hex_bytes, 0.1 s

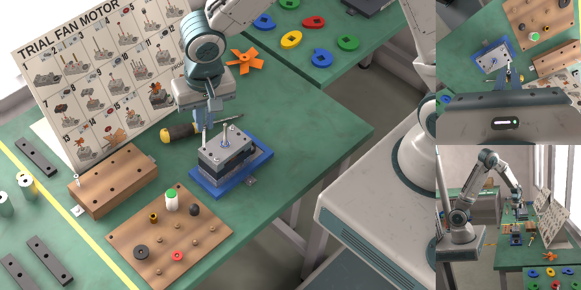R -23 939 796, 0 100 0, -94 0 -34, 10. Base. Camera 1117, 0 78 62, 100 0 0

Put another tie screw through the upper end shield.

7FF80181D808812800FFC800800800
